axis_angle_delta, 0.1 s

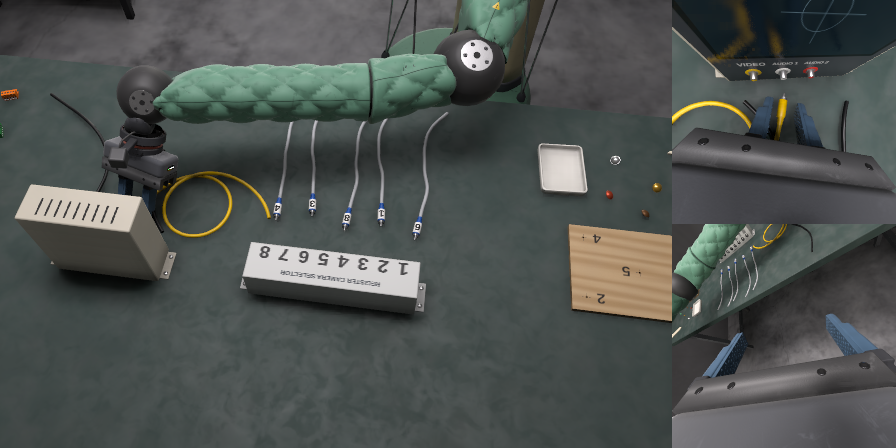R 596 -56 211, 38 69 -61, 71 -64 -29, 110. L 1055 406 16, 49 32 -81, 56 -83 0, 31. Camera 1038 1067 901, -25 -45 -86, -85 52 -3

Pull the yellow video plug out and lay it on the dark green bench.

right position: 0.0 0.0 0.0; rotation: 0.43 -0.90 0.05 0.1
left position: -0.2 -0.1 1.6
